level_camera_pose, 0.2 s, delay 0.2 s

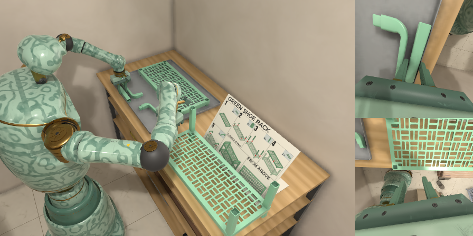R -38 809 783, -1 100 -1, 74 0 -68, 42. L -350 1011 1346, 0 100 0, -85 0 -53, 30. Base. Camera 1825, -1 68 73, 100 1 0
R490702446499600499574500432042 L413753586500600500415500447030 B500500500

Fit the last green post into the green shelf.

L413753586500600500415500447000
